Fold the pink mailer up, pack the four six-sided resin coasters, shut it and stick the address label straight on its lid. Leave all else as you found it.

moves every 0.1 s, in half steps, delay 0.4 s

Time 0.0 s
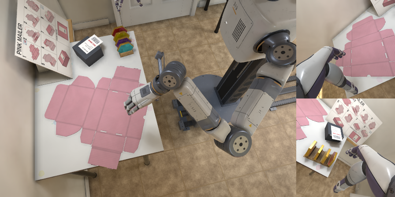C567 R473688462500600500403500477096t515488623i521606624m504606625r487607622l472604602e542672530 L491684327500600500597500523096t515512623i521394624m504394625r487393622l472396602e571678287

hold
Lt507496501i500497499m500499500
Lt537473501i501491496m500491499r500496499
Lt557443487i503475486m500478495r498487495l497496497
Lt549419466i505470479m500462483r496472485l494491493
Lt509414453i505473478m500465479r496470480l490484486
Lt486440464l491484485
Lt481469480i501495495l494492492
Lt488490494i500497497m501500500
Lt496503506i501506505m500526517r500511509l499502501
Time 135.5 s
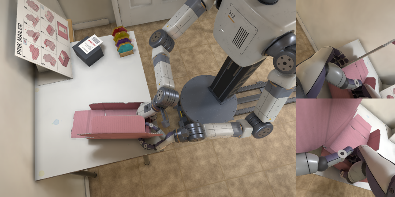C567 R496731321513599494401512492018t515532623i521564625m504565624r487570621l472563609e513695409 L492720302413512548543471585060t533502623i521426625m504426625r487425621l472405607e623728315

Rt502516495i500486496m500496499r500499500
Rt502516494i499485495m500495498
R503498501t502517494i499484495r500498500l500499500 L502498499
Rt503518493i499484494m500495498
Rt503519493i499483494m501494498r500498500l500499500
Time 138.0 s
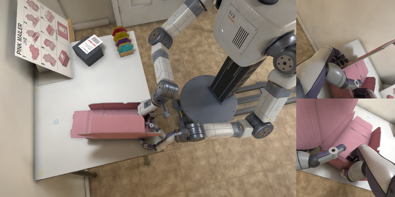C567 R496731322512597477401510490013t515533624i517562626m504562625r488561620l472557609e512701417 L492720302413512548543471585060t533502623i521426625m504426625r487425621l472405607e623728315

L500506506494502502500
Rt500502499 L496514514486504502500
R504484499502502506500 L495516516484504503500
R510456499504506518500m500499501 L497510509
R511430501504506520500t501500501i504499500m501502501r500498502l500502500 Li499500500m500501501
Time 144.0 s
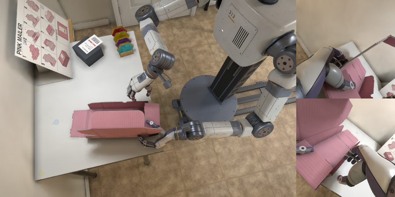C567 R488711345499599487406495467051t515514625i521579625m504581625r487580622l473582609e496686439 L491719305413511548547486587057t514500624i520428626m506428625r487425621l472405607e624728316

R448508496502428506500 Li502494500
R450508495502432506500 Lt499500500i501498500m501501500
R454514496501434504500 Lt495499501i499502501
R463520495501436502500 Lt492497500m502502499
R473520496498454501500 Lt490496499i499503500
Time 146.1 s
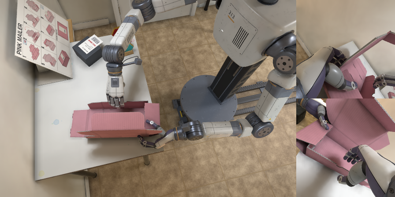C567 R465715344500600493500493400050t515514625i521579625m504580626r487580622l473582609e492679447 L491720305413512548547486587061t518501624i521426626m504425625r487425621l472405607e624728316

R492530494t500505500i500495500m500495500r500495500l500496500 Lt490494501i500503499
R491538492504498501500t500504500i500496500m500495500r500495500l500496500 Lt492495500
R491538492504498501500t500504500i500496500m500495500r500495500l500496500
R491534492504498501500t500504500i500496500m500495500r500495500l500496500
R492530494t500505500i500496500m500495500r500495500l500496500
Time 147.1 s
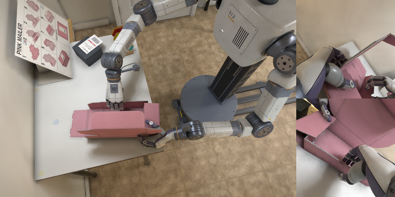C567 R463725342500600496502496400031t515523625i521570625m504569626r488569622l473573609e493682442 L491719305413512548547485587057t515499625i521427625m504426625r487425621l472405607e624728316

R499502496509500501500t500505500i500493500m500494500r500494500l500495500 L499506498
R499502496509500501500t500505500i500493500m500494500r500494500l500495500
R501500496506500500500t500506500i500493500m500494500r500494500l500495500
R499500496506500500500t500506499i500493499m500495499r500494500l500495500
R499502496506500500500t500506500m500499499l500495500
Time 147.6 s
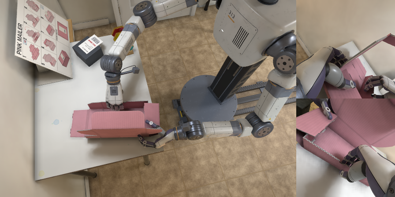C567 R463726342500600501502501400016t515530625i521562626m504560626r488562622l473566609e493680439 L491719306413512548547485587057t515499625i521427625m504426625r487425621l472405607e624729316

Rt500507498i499494498m500497498r500494500l500490500
Rt502520492i499489496m500494497
R500508500503500501500t504531484i498483492m500491496r501495497
R499512498504500501500t504534482i498482491r502493496
R500512500m501491496
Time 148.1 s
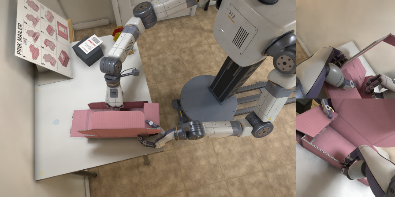C567 R463726341500600508502508400001t515537625i521553626m504553626r487552622l472557609e493678435 L491719305413512548547485587057t515499625i521427625m504426625r487425621l472405607e624728316

Rr501496498
Ri497483492m501492496
Rt504533483
Lt501501500i500499500
Lt507515498i500497500
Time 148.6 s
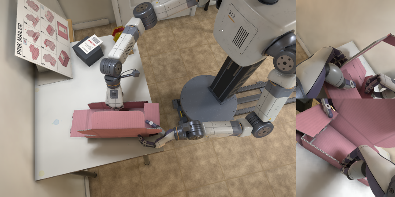C567 R463726341499599510502510401000t515538624i522550625m503551625r488550622l472549609e493678434 L491719306413512548547486587057t514498625i521427625m504426625r487425621l472405607e624728316

Lt513522495i500497500
Lt515523492
Lt502517493i500501500
Lt494509496
Lt491503498m499501499
Lt488506496m499502499
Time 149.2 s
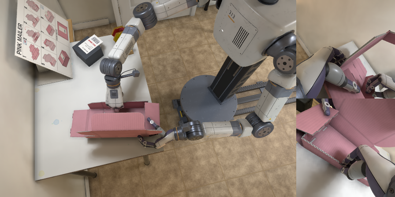C567 R463726341499599510502510401000t515538624i522550625m503551625r488550622l472549609e493678434 L491720305413512548547486587075t525515622i521424625m504426625r487425621l472405607e624728316

Lt486504496i500502500
Lt487499499i500503500m500502500
Lt493496501m501502500
Lt505495503i500503499m502501500
Lt505490506m502501501
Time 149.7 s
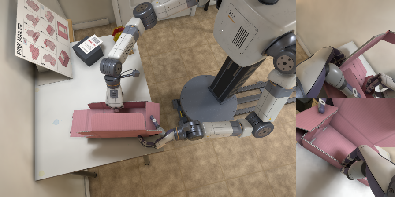C567 R463726341499599510502510401000t515538624i522550625m503551625r488550622l472549609e493678434 L491720305413512548547486587087t518528616i521425625m503426625r487425621l472405607e624728316

Lt505487506m502500501
Rm502493497r501495497 Lt508497502i500501500m500499501
Lt511507497i500499500m499499500
Lt508512495i500498501m497499499
Lt499509496i500497501
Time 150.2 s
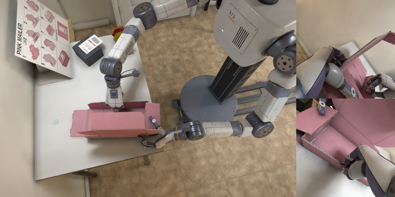C567 R463726341499599510502510401000t515538624i522550625m503551625r488550622l472549609e493678434 L491720305413512548547486587078t515521620i521427624m505427626r487425621l472405607e624728316

Lt495504498m499500500
Lt494505497m501501500
Lt491506496i500501500
R499510498506500500500 L506502500496504495500t491502497m502502499
R499510492515500499500 L527500498485512486500t492498499i500502499
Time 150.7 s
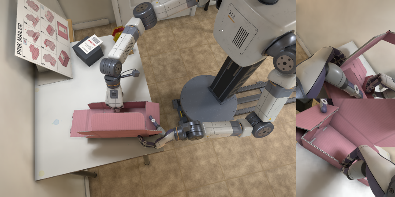C567 R463726341499599510502510401000t516538624i522551625m505551625r488550621l472549609e493678434 L491720305413512548547486587083t525523619i521425625m503425625r487425621l472405607e624728316

R501510489519502500500 L542500495478520478500t497496502i500503499m501503499
L540502493477520480500t504496503i500504499m500503500
R501510497506500500500t504534483m499494497r500496498 L528504497480516485500t504499502i500504499m499500501
L517506501482516489500t505501500
L512510498480518492500m499498500
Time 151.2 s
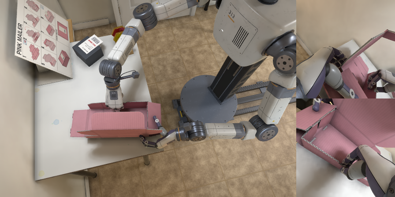C567 R463726340499599516503516401000t516538624i522550625m505551625r488550621l472549609e494677431 L495720305417521552551489586086t513527615i521425625m505426625r487425621l472405607e627726311

L507514496479518499500t502502499i500501500
L503516495478518505500i499500501
L495516497482514508500i499498502
L489514497489508510500i499498501
L484510501496500508500i500498501
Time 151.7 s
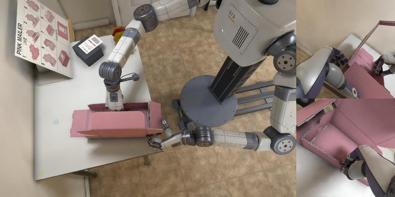C567 R463726340499598520502520402000t515538624i522550625m504551625r487550621l472549609e494675427 L502722305429540558563498578084t519526617i521427624m504427625r487425621l472405607e633713295

L482506504504492505500i501499499
L483506506508488504500i502501498
L485508505509488501500t501496502i503500499
Lt501493503i503502498
Lt502490504i501503499
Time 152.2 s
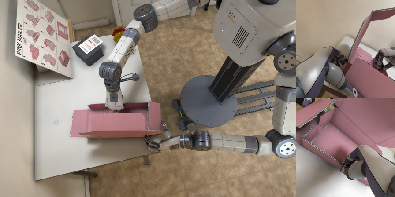C567 R463726340499598520502520402000t515538624i522550625m504551625r487550621l472549609e494675427 L500725304430541559567511573087t519527617i520424626m504426625r487425621l472405607e633709291

Lt502490504i499505500
Lt501491504i497506501
Lt499495502i496507501
Lt498503499i496506501
Lt498506497i497503501
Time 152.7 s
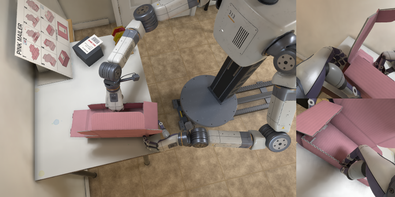C567 R463726340499598520502520402000t515538624i522550625m504551625r487550621l472549609e494675427 L498726305426538556563508577079t520519620i523425623m504426625r487425621l472405607e631716298

Li499499500
Lt500510495i503495499
Lt501506497i505493499
Lt501504499i505494499
Li506495498
